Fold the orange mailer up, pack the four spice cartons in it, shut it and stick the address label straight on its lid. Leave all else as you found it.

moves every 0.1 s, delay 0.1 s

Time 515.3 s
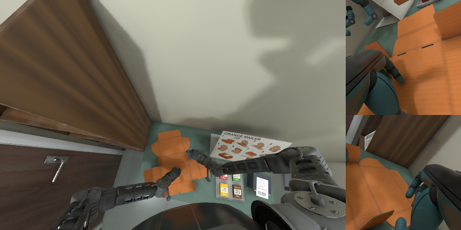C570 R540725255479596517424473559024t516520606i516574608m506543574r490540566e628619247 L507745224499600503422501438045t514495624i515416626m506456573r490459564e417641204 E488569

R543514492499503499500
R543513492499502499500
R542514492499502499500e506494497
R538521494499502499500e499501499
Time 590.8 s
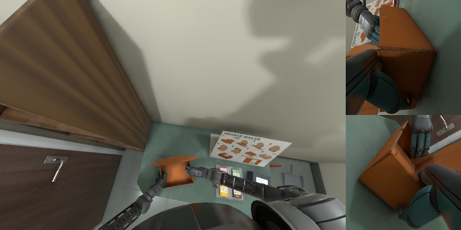C570 R540743233483593533402486488005t515546620i521565624m505567624r487569621e624629211 L481741225494562579402513482006t515463624i521443624m504442625r487439621e417637163 E488569

hold
hold
R497499499501502498500
R497500500502503495500
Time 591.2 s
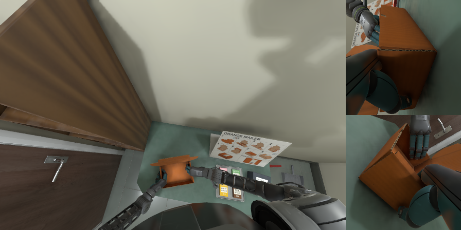C570 R540743233482593533402486488004t515546620i521565624m504567624r488569621e624629212 L481741225494562579402513482006t515463624i521443624m504442625r487439621e417637163 E488569

R497501499503503493500
R498501500503503493500
R500500500502503495500t506527484m500489495r500490497
hold
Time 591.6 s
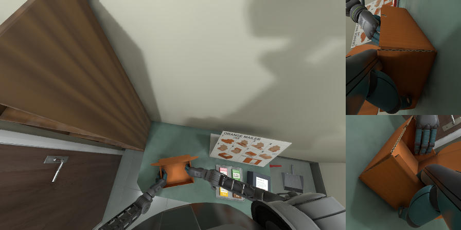C570 R540744233493593537400496491004t515546620i521565624m504566624r488568621e622630203 L482741225494562579402513482006t515463624i521443624m504442625r487439621e418637163 E488569

Rt506529484i499480493m500487495
R500499501
R500499501501501501500t506526486i500482494m501489496
R501500501507500502500t505520490i500487495m501491496r501492498
